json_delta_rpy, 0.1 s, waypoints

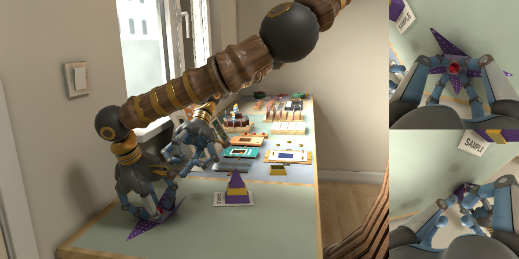R 658 284 72, 17 68 -72, 18 69 70, 15, tips 0 0 179, 34 0 132, 0 34 132, -34 0 132. L 696 431 28, -12 -37 -92, -48 83 -27, 41, tips 0 30 179, 31 0 179, 0 -31 179, -31 0 179. Base. Camera 355 1177 444, 27 -93 -25, -96 -26 -7

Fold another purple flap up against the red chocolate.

{"right": {"position": {"x": 0.0, "y": -0.1, "z": -0.1}, "rotation": {"roll": 0.6, "pitch": -0.2, "yaw": 0.0}, "thumb": {"thumb_x": 0.0, "thumb_y": -0.3, "thumb_z": 1.0}, "index": {"index_x": 0.2, "index_y": 0.2, "index_z": 0.2}, "middle": {"middle_x": 0.0, "middle_y": 0.5, "middle_z": -0.5}, "ring": {"ring_x": -0.1, "ring_y": 0.0, "ring_z": -0.1}}, "left": {"position": {"x": 0.1, "y": -0.3, "z": -0.2}, "rotation": {"roll": -0.4, "pitch": -0.2, "yaw": 2.5}, "grip": 0.26, "thumb": {"thumb_x": 0.0, "thumb_y": 7.0, "thumb_z": 3.0}, "index": {"index_x": 0.5, "index_y": 0.0, "index_z": -0.5}, "middle": {"middle_x": -0.1, "middle_y": -0.2, "middle_z": 0.0}, "ring": {"ring_x": -0.5, "ring_y": 0.2, "ring_z": 0.2}}, "base": {"forward": 0.1, "left": -0.2, "turn_left": 0.0}}
